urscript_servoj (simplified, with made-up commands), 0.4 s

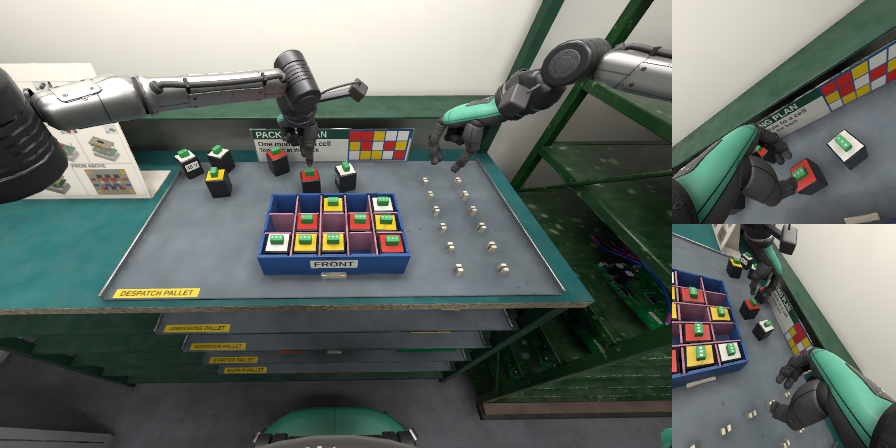R joints 112 62 -106 96 103 -51 -9, 556 -231 162, 0 0 -100, 76 65 0, 25, tips 15 26 125, 24 67 126, 6 66 126, -10 40 66, -21 40 59. L joints 102 21 -102 76 63 -70 74, 639 57 123, -1 0 -100, -98 -20 0, 25, tips 15 -27 125, 24 -67 126, 7 -67 126, -10 -40 66, -21 -39 59. Torso joints 270. Base. Head -1 43. Camera 124 -1 462, 66 -1 -75, -1 -100 0
right: servoj([1.9479, 1.0788, -1.8462, 1.6818, 1.7920, -0.8930, -0.1539])
right: rq_move(188)
right: set_thumb([0.015, 0.026, 0.125])
right: set_index([0.024, 0.067, 0.126])
right: set_middle([0.006, 0.066, 0.126])
right: set_ring([-0.010, 0.040, 0.066])
right: set_little([-0.021, 0.040, 0.059])
left: servoj([1.7876, 0.3633, -1.7776, 1.3306, 1.0983, -1.2154, 1.2986])
left: rq_move(187)
left: set_thumb([0.015, -0.027, 0.125])
left: set_index([0.024, -0.067, 0.126])
left: set_middle([0.007, -0.067, 0.126])
left: set_ring([-0.010, -0.040, 0.066])
left: set_little([-0.021, -0.039, 0.059])
set_torso([0.270])
set_base([0.000, 0.000, 0.0000])
set_head([-0.0127, 0.7489])

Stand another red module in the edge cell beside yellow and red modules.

right: set_middle([0.006, 0.067, 0.126])
right: set_little([-0.021, 0.040, 0.060])
left: servoj([1.7315, 0.3621, -1.7996, 1.3353, 1.0286, -1.1719, 1.3493])
left: rq_move(207)
left: set_thumb([0.015, -0.031, 0.125])
left: set_index([0.024, -0.061, 0.126])
left: set_middle([0.006, -0.062, 0.126])
left: set_little([-0.021, -0.039, 0.058])
set_base([0.000, 0.000, -0.0001])
